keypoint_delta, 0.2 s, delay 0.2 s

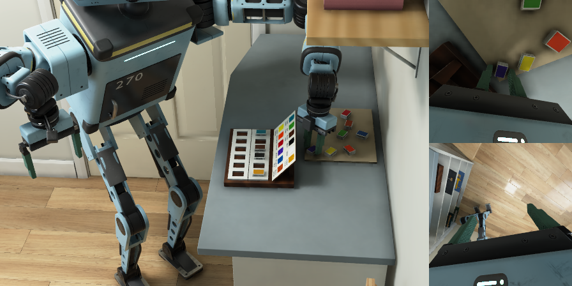R -431 1008 1256, 0 100 0, -81 0 -59, 110. L 227 1257 1590, -9 99 -7, 66 0 -75, 34. Base. Camera 1286, -3 61 79, 100 5 0

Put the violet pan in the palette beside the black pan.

R500500500 L500500500488500513511500486 B500500500
